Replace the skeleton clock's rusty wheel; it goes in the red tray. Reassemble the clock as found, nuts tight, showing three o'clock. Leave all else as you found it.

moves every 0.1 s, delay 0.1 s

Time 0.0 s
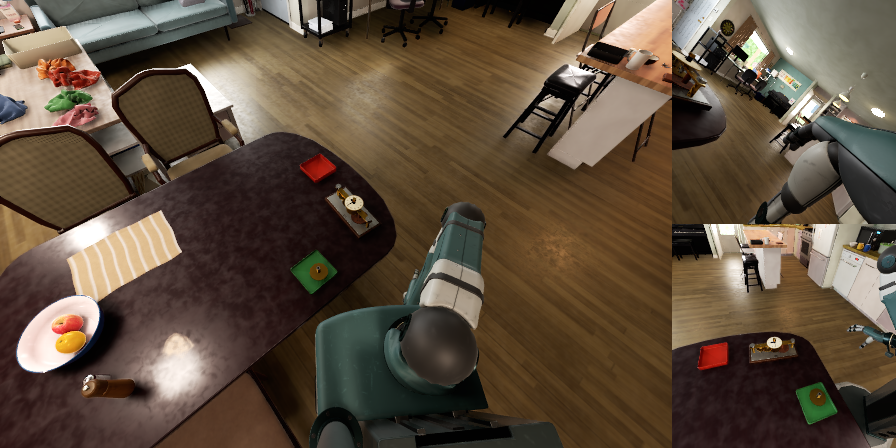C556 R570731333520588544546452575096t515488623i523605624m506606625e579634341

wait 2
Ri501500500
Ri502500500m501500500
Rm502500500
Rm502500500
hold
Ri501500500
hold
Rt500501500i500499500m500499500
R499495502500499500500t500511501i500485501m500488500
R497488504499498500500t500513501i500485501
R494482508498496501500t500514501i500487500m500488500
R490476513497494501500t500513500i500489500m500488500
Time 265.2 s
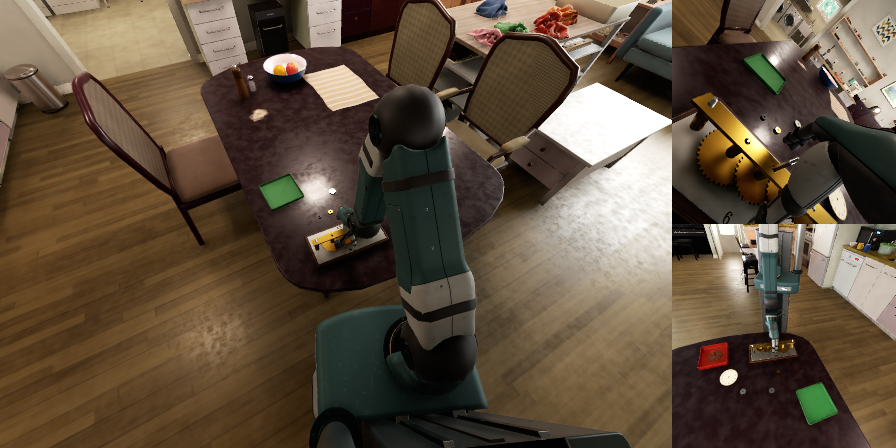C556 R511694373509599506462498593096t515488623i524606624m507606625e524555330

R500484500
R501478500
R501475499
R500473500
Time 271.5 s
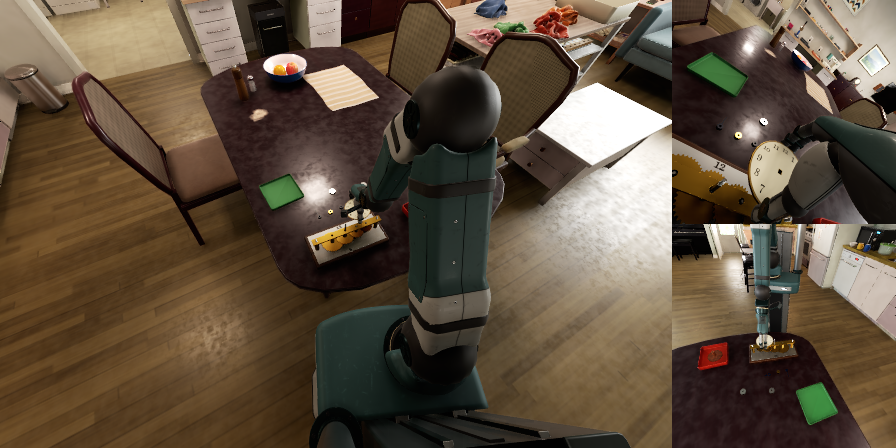C556 R517676382500600503483497598082t516500625i524597626m507597625e532544318

R481503481500495500500
R487507488499497500500
R493508493499498500500
hold
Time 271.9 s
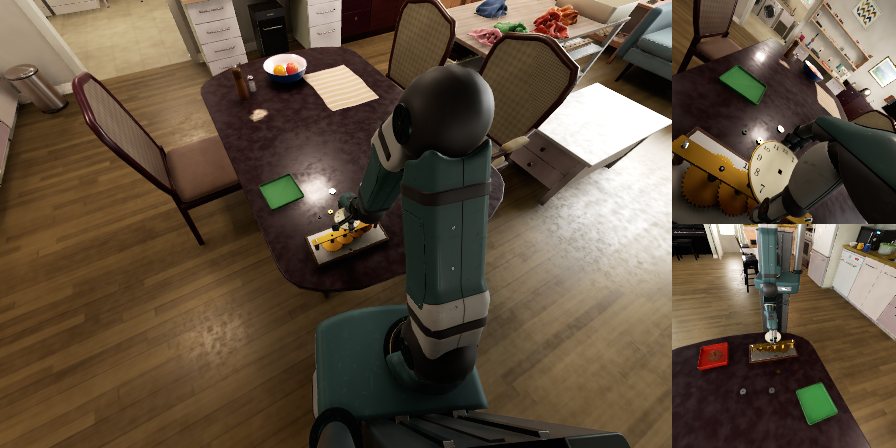C556 R510677373500600502475498597082t516500625i524597626m507597625e528543316

hold
R499499500
hold
hold
R500502500
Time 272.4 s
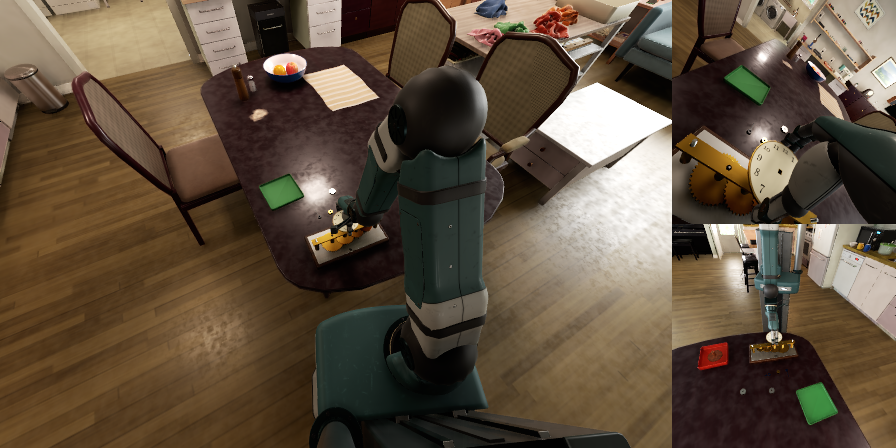C556 R509678372500600502474498596082t516500625i524597626m507597625e527543316

R500505500501500500500
R500505500
R500503500
R499501500
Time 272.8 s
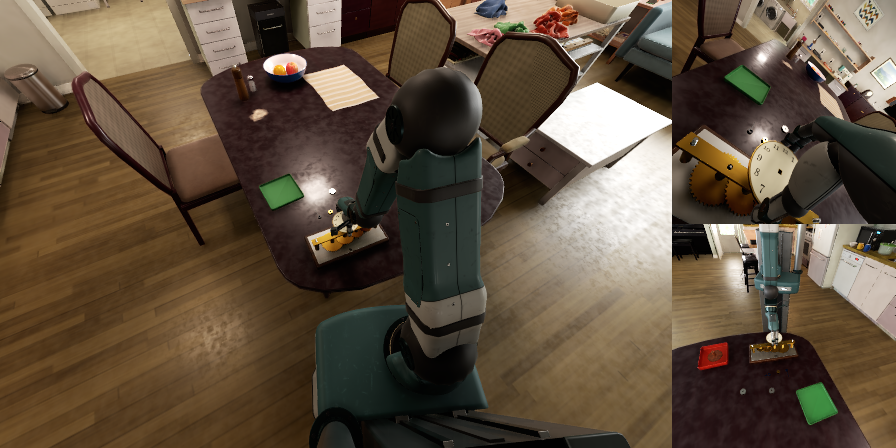C556 R509680372500600503474497596082t516500625i524597626m507597625e527544318

R499501499
R500501499500500500500
R501501498
R502501499
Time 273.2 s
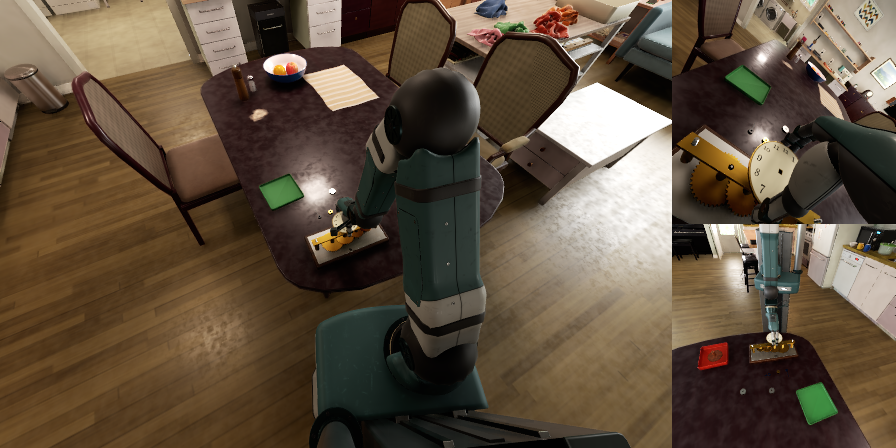C556 R508680372500600503473497596082t515500625i524597626m506598625e527545318

hold
R501501501
R500501501
R500502501
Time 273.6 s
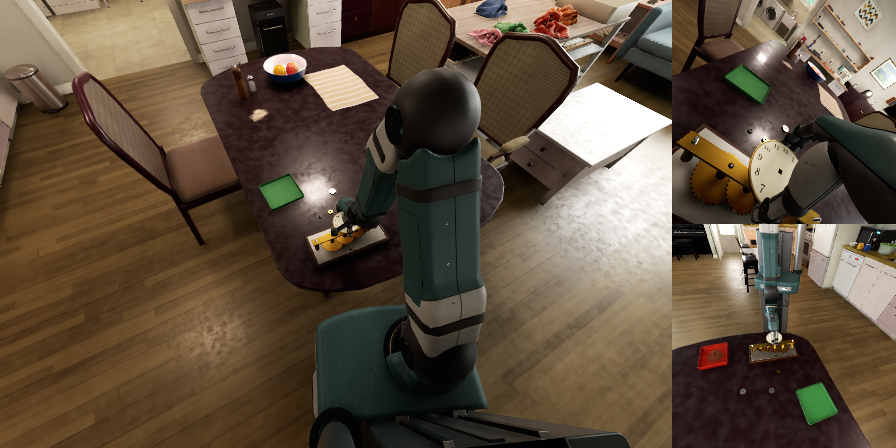C556 R509680372500600503474497596082t516500625i524597626m507597625e527545318

R500503500
hold
hold
R500497500
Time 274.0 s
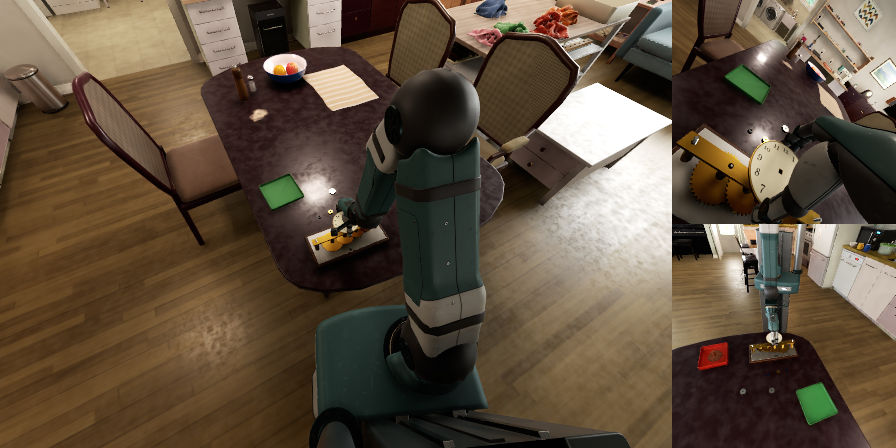C556 R509680372500600503474497596082t515500625i524597626m506597625e527545318

R500493500
R500494500
hold
R500499500
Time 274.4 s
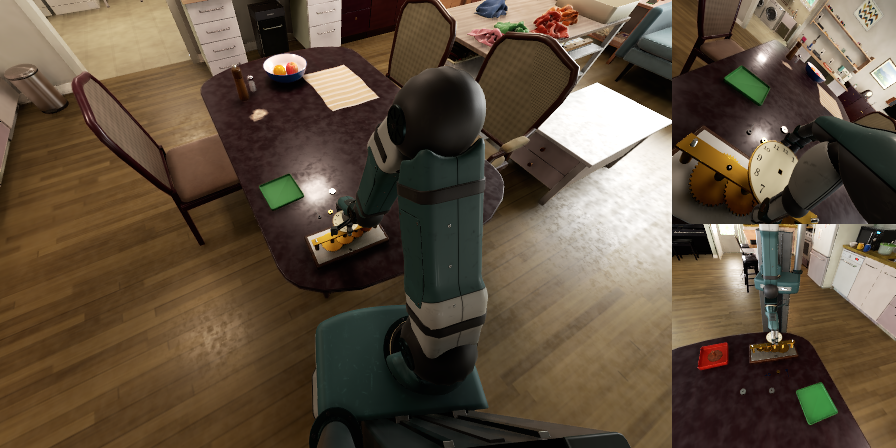C556 R509679372500600503474497596082t515500625i524597626m506597625e527543317

hold
hold
R500502500
R500505500501499500500
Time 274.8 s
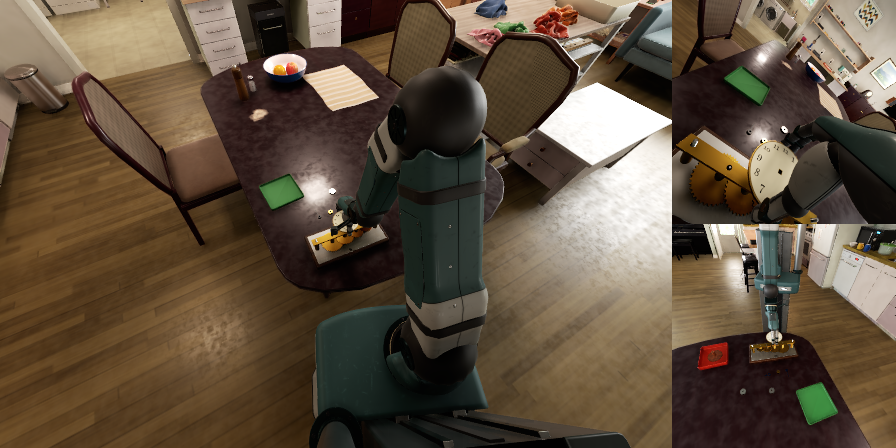C556 R509678372500600503474497596082t515500625i524597626m506597625e527543316

R500504501
R500503502
R499501501
R499500499
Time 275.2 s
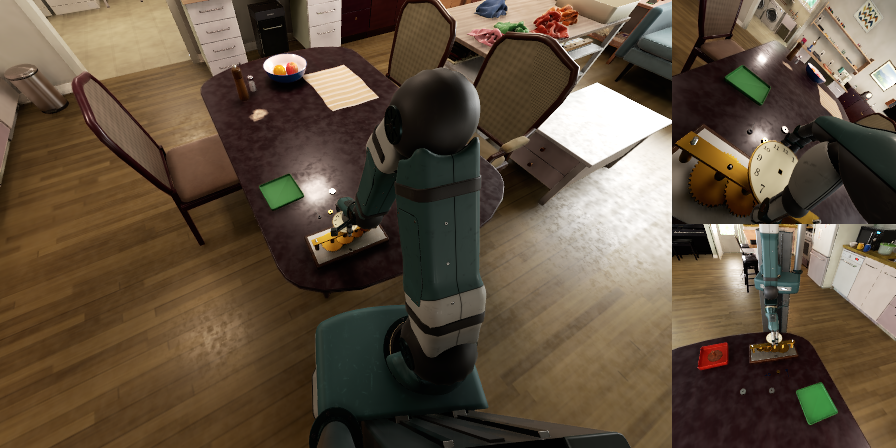C556 R508680373500600504473496596082t515500625i524597626m506597625e527545318

R500500497
R501501498
R502501499
R502500501
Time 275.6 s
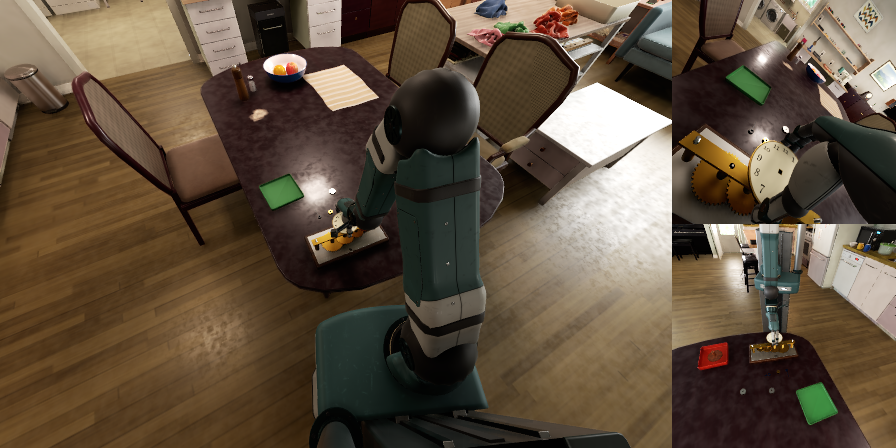C556 R508680372500600504473496596082t515500625i524597626m506597625e527545318

R501500502500500500500
R500500503
R500501502
R499502501
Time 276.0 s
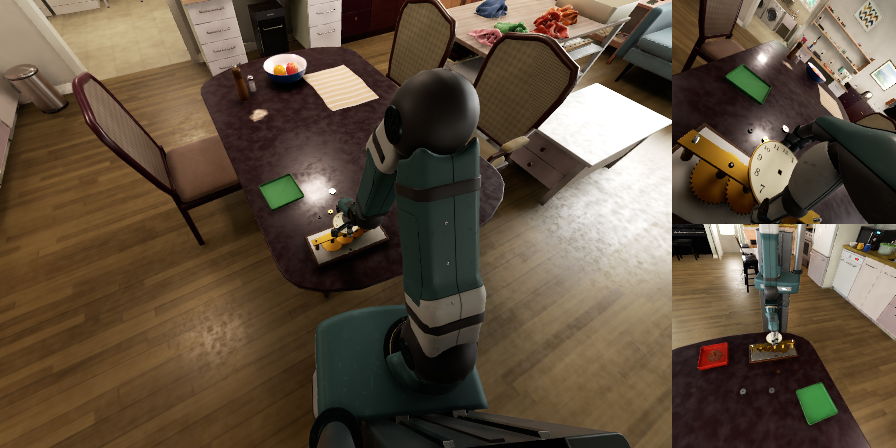C556 R509681372500600504473497596082t516499625i524596626m507597626e527545319

hold
hold
R500500500
hold
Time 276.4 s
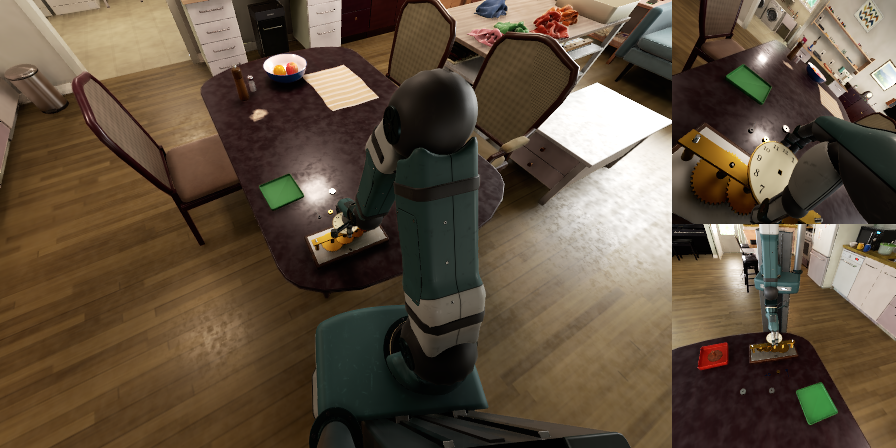C556 R509681372500600504473497596082t516499625i524596626m506597626e527545319

hold
R500502500t499524500i498488501m501489500
R500504500
R500505500
R501504499
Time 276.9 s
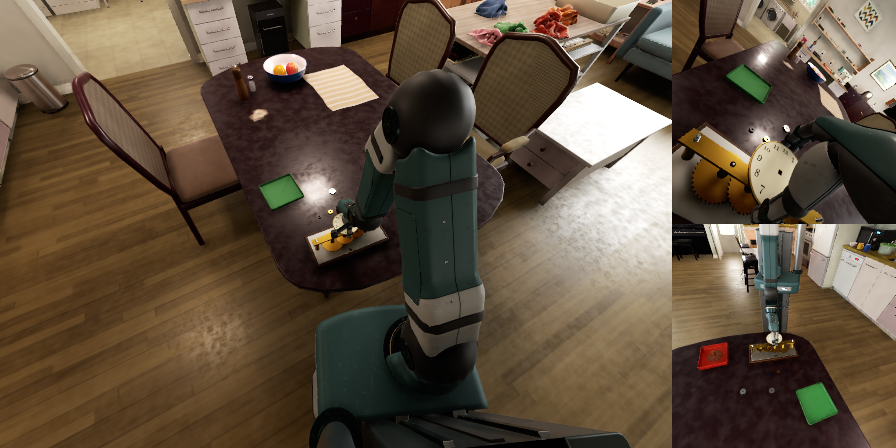C556 R509682372500600504473496596082t515499625i524596626m507597626e526546320

R501503499
R500503500
R500502501
R500501502
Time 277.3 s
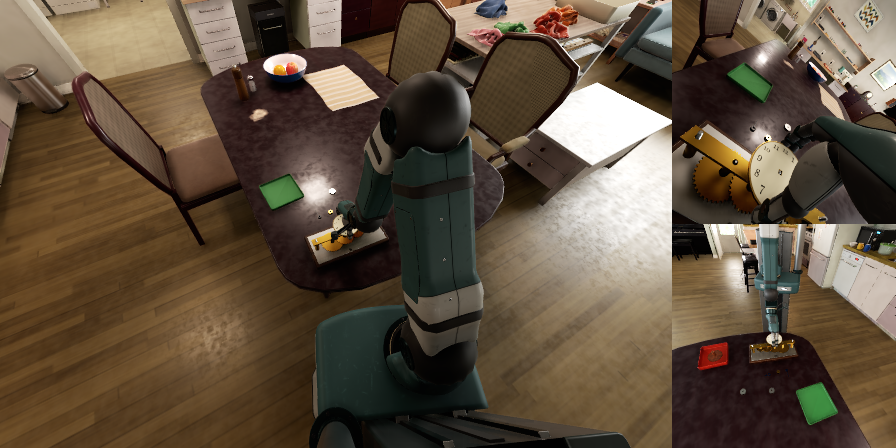C556 R509684372500600504473496596082t515500625i524596626m507597626e526547321

hold
R500501502
hold
R500501500t501525500
hold
R501501499
R501501500
R500502501
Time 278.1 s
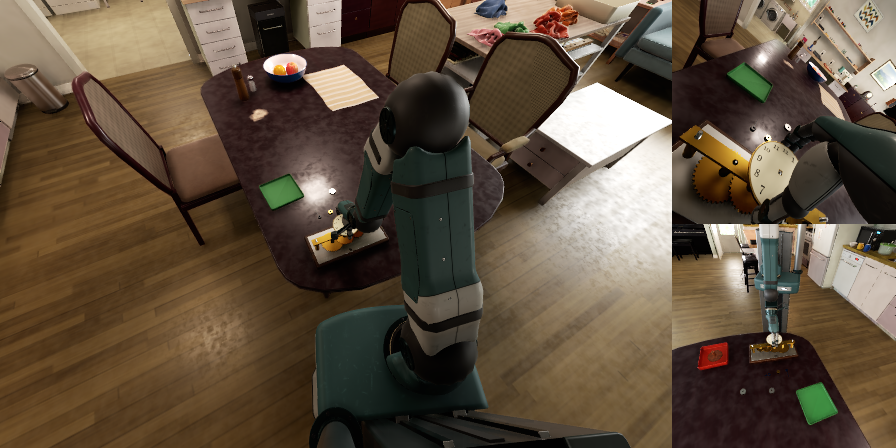C556 R509684372500600504473496596082t515499625i524596626m507597626e526547321

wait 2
R501500500
R502498499
R502499499
hold
